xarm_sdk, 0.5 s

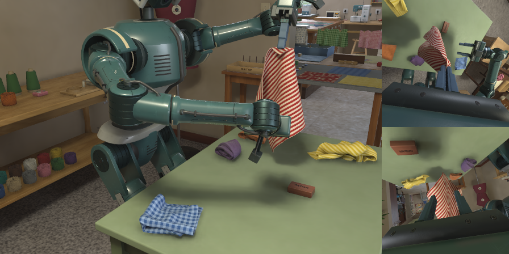R 508 -91 995, -26 82 -50, -95 -31 -1, 44. L 465 78 1204, 3 -37 -93, 17 -91 37, 2. Base. Camera 849 -977 1362, -52 78 -35, 83 55 -2
right.set_servo_cartesian([507.8, -91.3, 995.4, -178.9, 59.8, -70.9])
right.set_gripper_position(340)
left.set_servo_cartesian([465.4, 78.0, 1203.7, 158.2, 2.2, 9.6])
left.set_gripper_position(18)
base.move(0.0, 0.0, 0.0)

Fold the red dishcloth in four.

right.set_servo_cartesian([474.7, -56.7, 1003.8, -178.2, 63.9, -67.6])
left.set_servo_cartesian([465.3, 78.0, 1203.8, 158.2, 2.2, 9.6])
left.set_gripper_position(32)
base.move(0.0, -0.2, 0.0)
